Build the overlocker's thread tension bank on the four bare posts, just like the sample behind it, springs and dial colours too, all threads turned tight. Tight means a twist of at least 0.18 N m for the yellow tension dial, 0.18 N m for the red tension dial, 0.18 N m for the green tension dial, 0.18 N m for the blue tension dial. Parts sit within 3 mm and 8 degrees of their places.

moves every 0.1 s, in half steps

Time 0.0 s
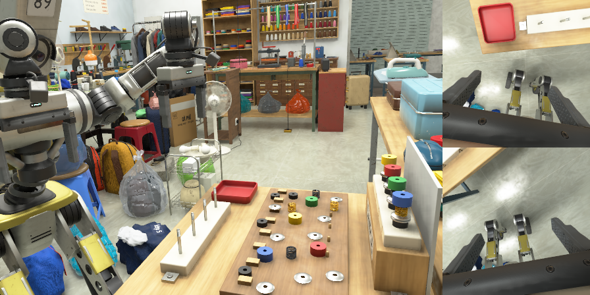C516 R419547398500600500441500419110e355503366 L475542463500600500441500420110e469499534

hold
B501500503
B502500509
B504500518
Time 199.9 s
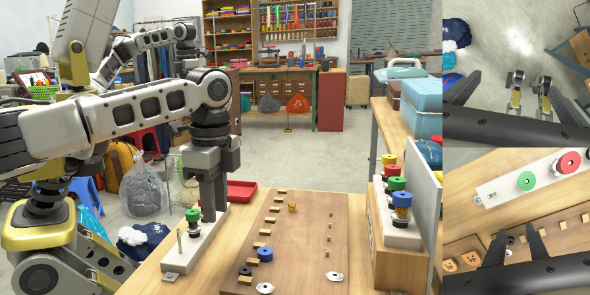C516 R495570392500600500534500594032e431525360 L468542565500600500539500408110e404499596

R525502471498396499500e510512498
R525504471498398499500e516510500
R526506469500398500500
R526512469500396500500
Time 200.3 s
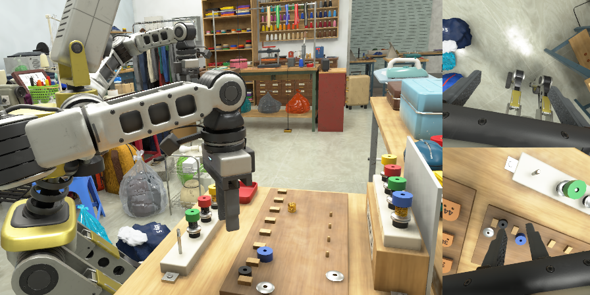C516 R500570385500600500460500591032e434528360 L468542565500600500539500408110e404499596

R523520470500396500500
R522532471500396500500
R518538479498408499500
R510540488498426499500e503506500
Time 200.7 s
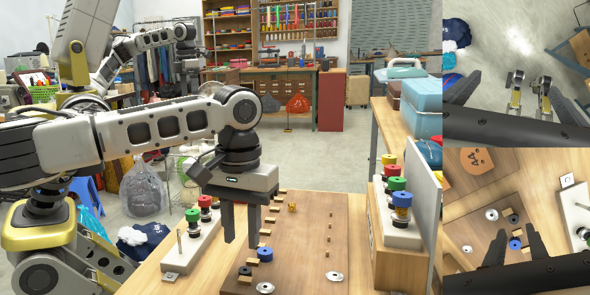C516 R505577379500600500408500540032e436528360 L468542565500600500539500408110e404499596

R504532495500450500500e498506499
R503520497500476500500e498506499
R501510498500492500500
hold
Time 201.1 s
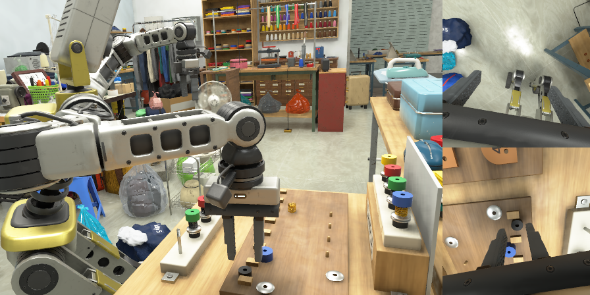C516 R505582379500600500401500517032e436529360 L468542565500600500539500408110e404499596

hold
R499500502
hold
R500508500
R497524500
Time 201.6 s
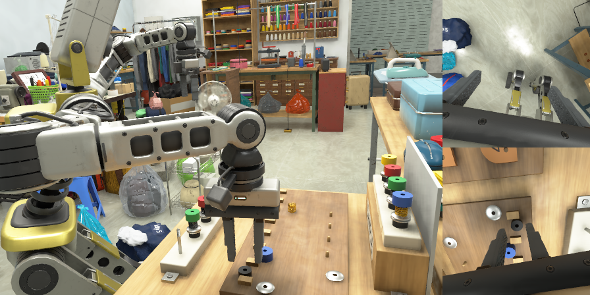C516 R505583379500600500401500517032e436529360 L468542565500600500539500408110e404499596

R497532500
R500530500
R500522500
R500514500
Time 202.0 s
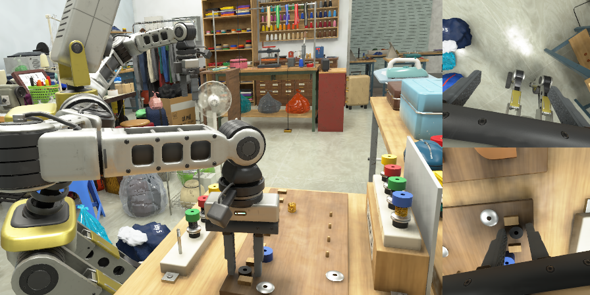C516 R505589379500600500401500517032e436529360 L468542565500600500539500408110e404499596

R500506500500500500468
hold
hold
hold
